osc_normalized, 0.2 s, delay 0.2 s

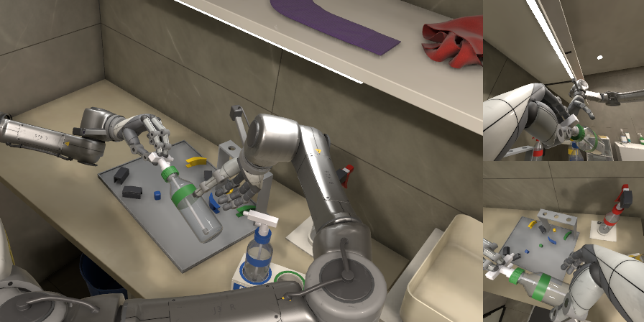R 541 -24 257, -59 44 -68, 77 6 -63, 75, tips 11 5 134, 25 97 136, 6 96 135, -11 98 132. L 519 143 256, -6 -96 -28, -52 27 -81, 10, tips 16 -36 134, 25 -63 136, 7 -62 136, -11 -47 60. Base. Camera 29 -606 976, 55 55 -63, 75 -65 10

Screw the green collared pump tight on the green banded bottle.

[-0.022, 0.017, -0.035, 0.008, 0.004, 0.000, -0.45, 0.000, 0.000, 0.000, 0.000, 0.000, 0.000, 0.000, 0.000, 0.000, 0.000, 0.000, 0.000, 0.000, 0.000, 0.000, 0.000, 0.000, 0.000, 1.00, 0.000, 0.000, 0.000, 0.000, 0.000, 0.000, 0.000, 0.000, 0.000, 0.000, 0.000, 0.000, 0.000, 0.000, 0.000]
